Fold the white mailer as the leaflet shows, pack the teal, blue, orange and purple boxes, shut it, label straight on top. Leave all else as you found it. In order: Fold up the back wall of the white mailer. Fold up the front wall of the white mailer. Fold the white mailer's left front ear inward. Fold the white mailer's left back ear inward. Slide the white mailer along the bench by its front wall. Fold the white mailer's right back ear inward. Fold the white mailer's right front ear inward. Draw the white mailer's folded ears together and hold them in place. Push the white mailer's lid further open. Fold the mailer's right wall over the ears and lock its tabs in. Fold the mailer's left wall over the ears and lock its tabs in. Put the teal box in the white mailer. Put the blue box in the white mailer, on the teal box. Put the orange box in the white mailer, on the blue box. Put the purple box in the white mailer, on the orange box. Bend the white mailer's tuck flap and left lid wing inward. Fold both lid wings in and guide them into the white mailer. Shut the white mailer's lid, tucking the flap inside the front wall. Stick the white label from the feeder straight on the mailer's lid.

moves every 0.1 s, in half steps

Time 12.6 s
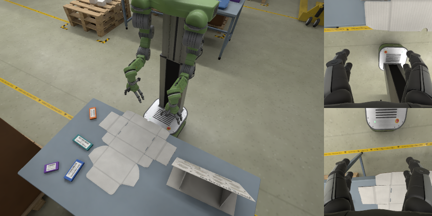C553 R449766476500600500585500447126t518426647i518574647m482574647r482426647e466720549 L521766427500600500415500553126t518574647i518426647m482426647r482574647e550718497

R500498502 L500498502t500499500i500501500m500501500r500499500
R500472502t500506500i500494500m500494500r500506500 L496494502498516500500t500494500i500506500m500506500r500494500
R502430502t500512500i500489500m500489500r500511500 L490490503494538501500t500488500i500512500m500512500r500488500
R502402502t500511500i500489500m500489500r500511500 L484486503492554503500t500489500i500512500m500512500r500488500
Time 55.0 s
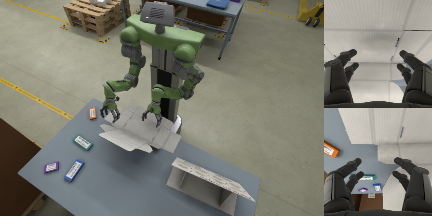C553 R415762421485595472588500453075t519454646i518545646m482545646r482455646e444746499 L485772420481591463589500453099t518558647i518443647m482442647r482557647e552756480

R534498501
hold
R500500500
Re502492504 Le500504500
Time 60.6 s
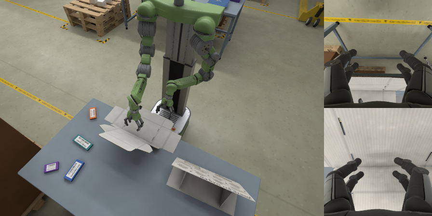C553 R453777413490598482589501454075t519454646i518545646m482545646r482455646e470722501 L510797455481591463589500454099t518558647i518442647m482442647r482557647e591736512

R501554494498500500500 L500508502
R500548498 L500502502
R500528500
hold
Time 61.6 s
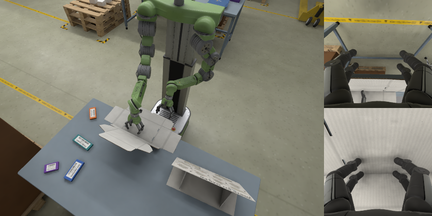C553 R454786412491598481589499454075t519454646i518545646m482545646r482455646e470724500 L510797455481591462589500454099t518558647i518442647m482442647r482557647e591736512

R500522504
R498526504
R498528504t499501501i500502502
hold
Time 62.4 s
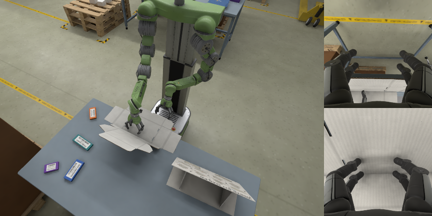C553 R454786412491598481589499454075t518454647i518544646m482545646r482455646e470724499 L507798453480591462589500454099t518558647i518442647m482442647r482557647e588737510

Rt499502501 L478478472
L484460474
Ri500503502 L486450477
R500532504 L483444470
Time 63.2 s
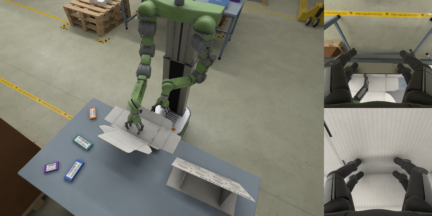C553 R453785412491598481588499453075t518454647i518545647m482545646r482455646e470724499 L500780441480590462588500453099t518558647i518442647m482441646r482559646e575738506

Rt501502500i500504501 L471474443502498498500m500501500
L469486441506498497500
L467496439508498497500m500502500
L469508441510498495500
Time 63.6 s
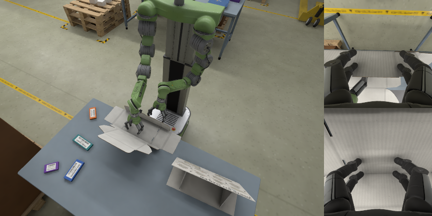C553 R453786412491598481589499454075t518455646i518546647m482545646r482455646e470724499 L494776430482592466588500453099t518558647i518442647m482441646r482558647e563738498

L473514445513498493500
L478516456510498495500m500502500
L483516468508498497500m500502501
Rt500501501 L490512481506500497500m500502501
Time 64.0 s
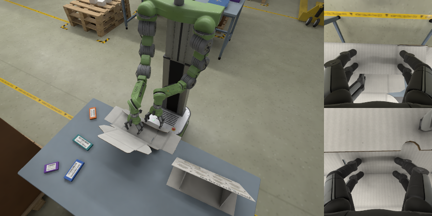C553 R453786411491598481589499454075t519455646i518546647m482545646r482455646e470724499 L490779422486595473589500454099t518558647i518442647m482442646r482560646e554737489

hold
R503536508 L495512488r500497501
hold
R501538510
Lr500497501
hold
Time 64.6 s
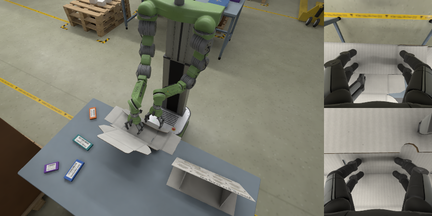C553 R453785411491598480589499453075t518455647i518546647m482545646r482455646e470724499 L490779422486595474588500453099t518558647i518442647m482442646r482559646e553737488

Lr500496502
hold
hold
hold
Ri500502501 L493512489502498500500m500502502r500496501
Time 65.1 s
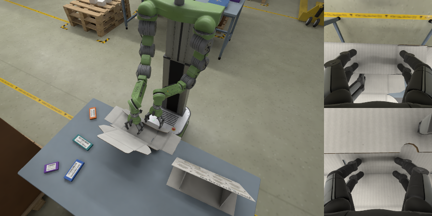C553 R453785411491598480588499453075t518455647i518546647m482545646r482455646e470724499 L490779422486595473588500453099t518558647i518442647m482442646r482559647e553737488

Rt501500500
Lr500495501
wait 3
Lr500495501
L495512491m500501500
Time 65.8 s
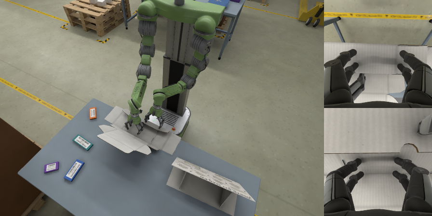C553 R453786411491598480589499454076t518454646i518546646m482545646r482455646e470724499 L490779422486595473588500453100t518558647i518442647m482442647r482559647e553737488

L497508494502498498500t500504500i500496500m500498500r500498501
L500502504506498497500t500509500i500490500m500491500r500505501
Rt501501501 L507494517509498495500t500512500i500486500m500483500r500513501
Ri500502502 L517488536509498495500t500512500i500487500m500480498r500515500e509500511
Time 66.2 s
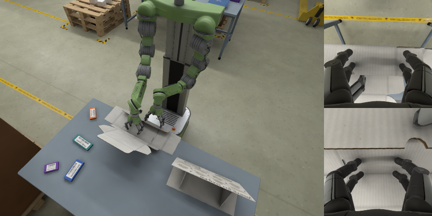C553 R453786411491598481589499454076t519454646i518546646m482545646r482455646e470724499 L491777424488596477589500454122t518568647i518431647m482429647r482568648e553736489

R501536510t501501501 L524484548509498495500m500485497r500510499e520502520
L532492549509500495500m500492497e526502524
R501534510 L540504544509500495500m500497499
L554514523511500493500m500503501
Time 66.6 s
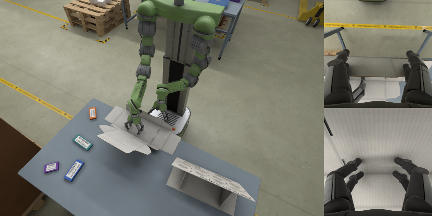C553 R453786411491598481589499454076t519454647i518546646m482545646r482455646e470723499 L499776434491598482589500454126t518574647i518425647m482418644r482574647e559737494

L566518498513500489500m500506502
L581520475515498485500m500507502
L588520460516498483500
L591518452516500483500
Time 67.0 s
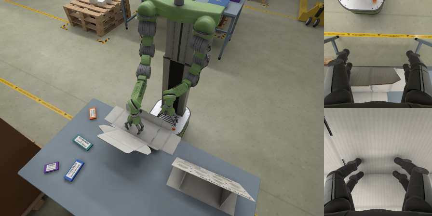C553 R453785411491598481589499454076t519454647i518546647m482545646r482455646e470723499 L518780429501600493589496454126t518574647i518425647m482426647r482574647e561736494

L593520450518500483500
L593520450518500483500
L586518454514500483500
L553512471509500489500
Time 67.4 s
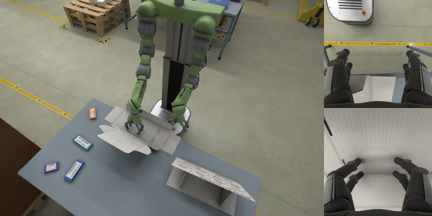C553 R453785411491598481589499454076t519454647i518545647m482545646r482455646e470723499 L537784420511599505588493453126t518574647i518426647m482426647r482574647e559735487

Rt500501500 L517504489
hold
L498500500498500498500
Rt500502501
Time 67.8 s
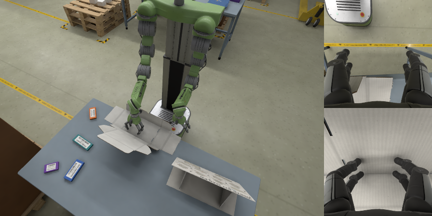C553 R453786411492598481589499454076t519454646i518546647m482545646r482455646e470724499 L538784419512599505588492453126t518574647i518426647m482426647r482574647e559735486

L497500494
Rt500502501 L487494469502502500500
L477486442504502500500
L470484429504502502500
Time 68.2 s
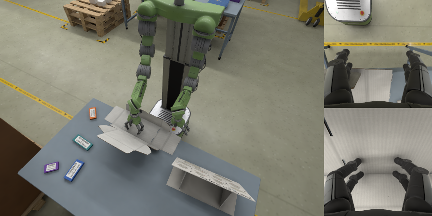C553 R453785411491598481589499454075t518454647i518546647m482545646r482455646e470724499 L535782411512599507587493452126t518574647i518426647m482426647r482574647e556733479

L466486433503502506500
L455490444505500509500
Re503508508 L446494457503498508500e473486447
L436502472501498506500
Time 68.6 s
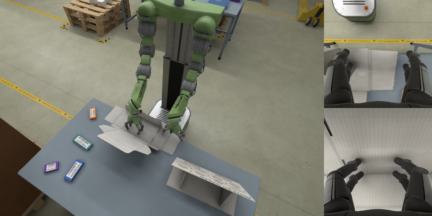C553 R453785411491598481589499454075t518454647i518545647m482545646r482455646e470723499 L524780400507599511588499452126t518574647i518426647m482427647r482574647e550728465

L429510486
L428514500
L432518514m500498499
L441518531i500498499
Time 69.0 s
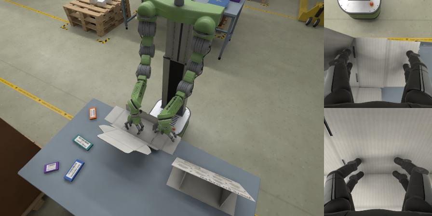C553 R453785411491598481589499454075t519454647i518545647m482545646r482455646e470723499 L510783401506599511588500452126t518574647i518429648m482426647r482574647e543727461

L452514540i500497498
Rt500503500 L466510539i500496498
L481508534i500496498
L490504519m500501500
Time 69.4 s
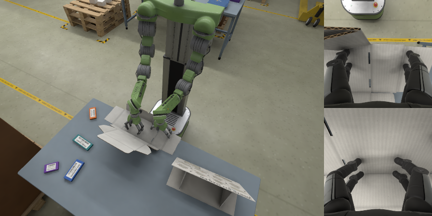C553 R453786411491598481589499454075t519455646i518546647m482545646r482455646e470723499 L503785409506599510588500452126t518574647i518426647m482425646r482574647e542728466

Ri500502501 L497504508
Li500498499
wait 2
L498500500i500500499
L498500498i500501500
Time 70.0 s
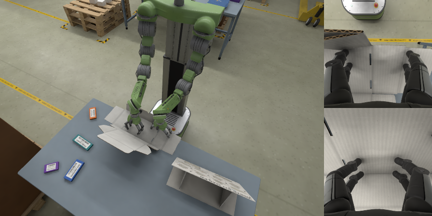C553 R453786411491598481589499454076t518455646i518546646m482545646r482455646e470723499 L503786410506599510588500452126t518574647i518424646m482427646r482574647e542728466

Rt500502501 L500496496
L503486490
Ri500501502 L504474482i500500501
L506450480i500500501
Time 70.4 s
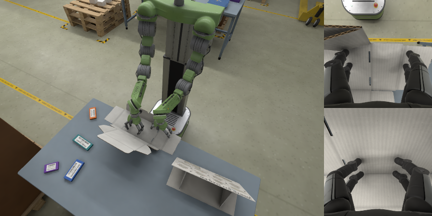C553 R453786411491598481589499454076t518455647i518546646m482545646r482455646e470723499 L504782408506599510588500452126t518574647i518425646m482427646r482574647e542727465

L508430481500500502500
L512422483498498502500i500501501
L520426484494494501500i500501500
L532448475492488501500e516474497
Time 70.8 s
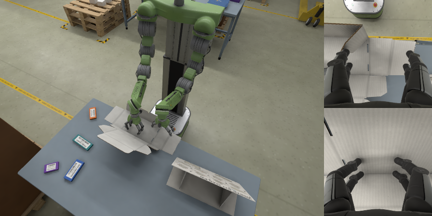C553 R453786411491598481589499454076t518454647i518546646m482545646r482455646e470723499 L506766404504600507589500454126t518574647i518426647m482427646r482574647e543720463

Re503514510 L548476462490482503500e522488500
L561502451486474505500
L569520444484470505500
L572524440482468504500
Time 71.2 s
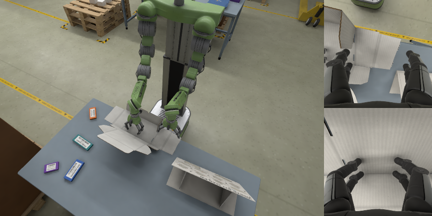C553 R453786411491598481589499454075t518454647i518546646m482545646r482455646e470723499 L519765394500600498596499471126t518574647i518426647m482427646r482574647e548721463

L566526440482468504500
L549528442484468503500
L529530442486466501500
L501532442490466501500
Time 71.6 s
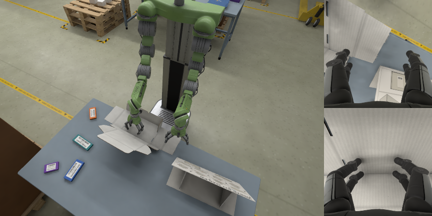C553 R453785411491598481589499454075t518454647i518546647m482545646r482455646e470723499 L530771381499599487600500495126t518574647i518426647m482427646r482574647e552725461

L477532440494466499500
L460530436496472500500
L453526438498478500500
L467514461498488500500
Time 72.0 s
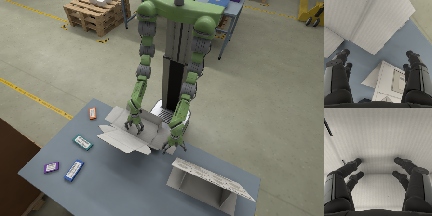C553 R453785411491598481589499454075t518454647i518546647m482545646r482455646e470723499 L524777367503599486599500517126t518574647i518426647m482427646r482574647e547720449

L485504487
hold
Rt499503500
R501532510
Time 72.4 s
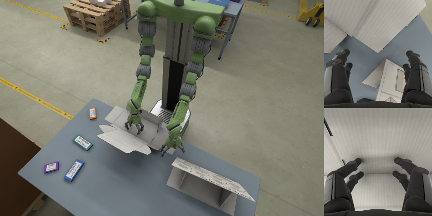C553 R453786411491598481589499454075t518454647i518546646m482545646r482455646e470723499 L522778366503599485598500518126t518574647i518426647m482427646r482574647e546719448

hold
R501534510 L496502498
L496504498
hold
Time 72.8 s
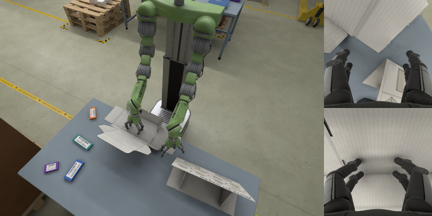C553 R453786411491598481589499454075t518454646i518546646m482545646r482455646e470723499 L522778365503599485598500518126t518574647i518426647m482427646r482574647e546719447

L498502498
hold
Rt500503501
L490502495
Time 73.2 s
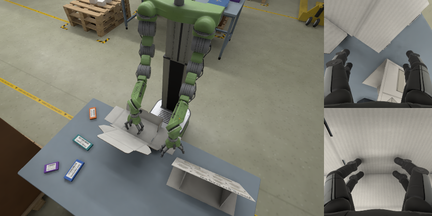C553 R453786411491598481589499454075t518454646i518546646m482545646r482455646e470723499 L522778365503599485598500518126t518574647i518426647m482427646r482574647e546719447

L466508481500498500500
L444516475
Rt501503500 L444520497502498500500
L457520526
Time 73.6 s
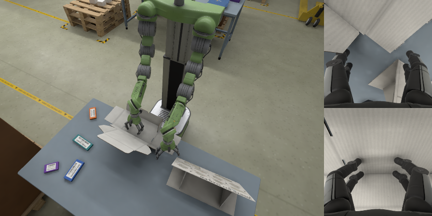C553 R453786411491598481589499454075t518454647i518546646m482545646r482455646e470723499 L513781363503599486598500519126t518574647i518426647m482427646r482574647e540714442

L484516547502500500500
R501532510 L505510557504502500500
Rt500503501 L517500554504508500500
L520490546502514500500
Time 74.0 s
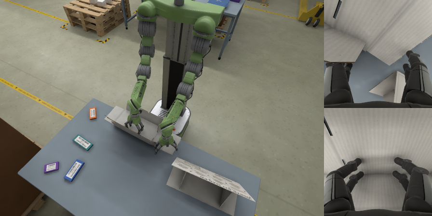C553 R453786411491598481589499454076t519454646i518546646m482545646r482455646e470723499 L512783372502599487598500519126t518574647i518426646m482427646r482574647e542720451

L515482535502522500500
L505482529502530498500
L494486526502536498500
Rt500504500 L486494523502538500500
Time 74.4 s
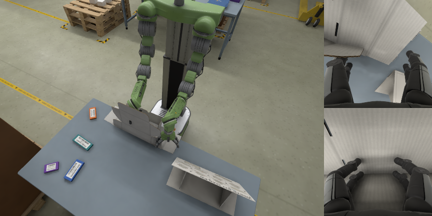C553 R454785412492598481589499455076t518453647i518545646m482545646r482455646e470723499 L514779379500599487600500498126t518574647i518429648m482427646r482574647e545723457

L476502520500540500500i500497499
R499532506t500506500 L468508521502542500500i500494498
Rt500507500i500504503m500501500 L462514525502544498500i500489497
Rt500507500i500507503 L454520526500542498500i500485495
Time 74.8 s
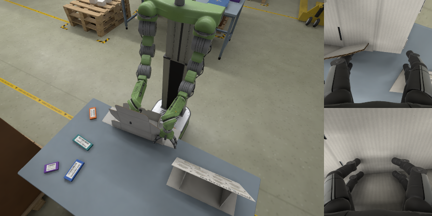C553 R454786413492598482590499456069t518452647i518537645m482543647r482455646e470724500 L510778382495599488596502472121t518574647i518437650m482427646r482574647e545724458

Rt500508500i500513503 L443526529500538496500i500482494
R500528498i500519503m500507500 L433528530501530492500i500479492
Rt501507500i500524503m500510500 L427530528499522490500i500476490
R505526490i500529503m500512500 L426526519t500496500i500484493m500505501r500496500
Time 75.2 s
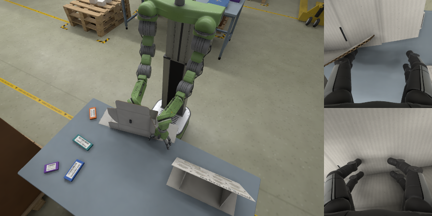C553 R453786414491598481590500457059t518454646i518529645m482538647r482455646e470725501 L501781385491599491590504457115t518574647i518443653m482427646r482574647e541723458

R505524490i500532502m500514500 L440526519497510492500t500491500i500489493m500510500r500490500
Ri500534501m500516499 L454522516t500488500i500491494m500512500r500489500
Ri500537500m500517499 L473518514496506496500t500489499i500494494m500510499r500490499
Rt501503500i500539499m500518499 Lt500491499i500496495m500511499r500490499
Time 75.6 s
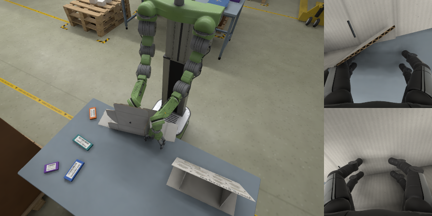C553 R453786414491598481590500457059t518457646i518532645m482539647r482455646e470725501 L492784385492599491588503453094t518561647i518452650m482439647r482562647e537722456

Rt501502501i500540499m500518499 Lt500493499i500498496m500512500r500489499
Rt501501501i500542498m500519499 L487508511t500493500i500501497m500512500r500488500
Ri500541497m500520498 L487508511t500492500m500506500r500494500
Rt500499500i500538496m500521498 Lt500491500m500505500r500494500
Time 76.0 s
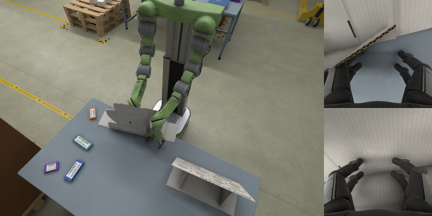C553 R452786414491598482591500458069t519458647i518543646m482540647r482455646e469724501 L491784385491599491588504452075t518552646i518461648m482452646r482550646e537722456

Rm500522497 L491506511t500497501i500501499m500509500r500491500
Rt500498500m500523497 L495500512t500486500i500517496m500527497r500472497
Ri500487503m500524497 L501486512t500501500i500491499m500500501r500499500
Rt501498501i500474504m500525497 L507466511t500500499i500483500m500493501e505508514
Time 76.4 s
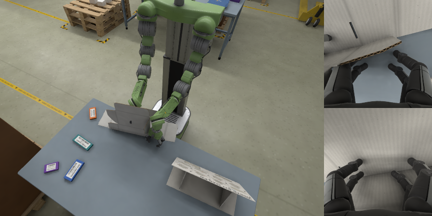C553 R453786413489598482591502458099t517458646i518573643m482542647r482455646e470725501 L492783386493599491588502453050t518541647i518475645m482468646r482532645e537722456

Ri500474503 L509434507496504496500i500473501m500486501e503498510
Rt502499501i500488504m500509499r500503500 L505410507i500474498e500488502
R502526498t501506500i500481506m500494499r500511500 L493400511i500474496
Rt501519498i500473504m500472495r500527496 L486416525498502502500i500478496
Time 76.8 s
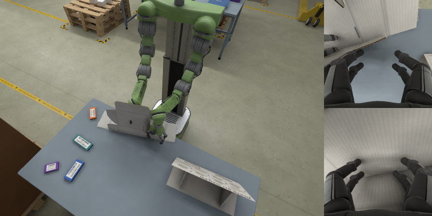C553 R453786412490598481590500457090t517453646i518559645m482543647r482458646e470724500 L495768386494599490588500452072t518546646i518458648m482455647r482545646e538720457

R502524502t501533493i500455498m500458487r500541488 L472436548494502503500i500481496
R501528506t501528494i500455494m500466489r500534489 L467458557490500503500i500484496
Rt500487503i500499500m500520504r500481504 L479480538494500501500i500496498m500497499
R493528511t500479505i500503501m500537509r500469508 L491494515i500510502m500496499
